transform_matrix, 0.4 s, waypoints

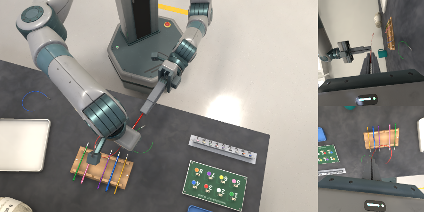R 750 -442 1023, 0 0 -100, -86 -50 0, 2. L 687 -335 1013, 50 -86 0, 0 0 -100, 4. Camera 947 -422 1775, -31 17 -94, 48 88 0
right matrix: 0.502 -0.865 -0.001 0.750 -0.865 -0.502 -0.001 -0.442 0.001 0.001 -1.000 1.023; gripper: 0.002
left matrix: -0.864 0.003 0.503 0.687 -0.503 0.001 -0.864 -0.335 -0.003 -1.000 0.001 1.013; gripper: 0.004

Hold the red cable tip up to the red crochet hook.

right gripper: 0.000
left matrix: -0.864 0.006 0.503 0.692 -0.503 0.001 -0.864 -0.342 -0.005 -1.000 0.002 1.012; gripper: 0.000
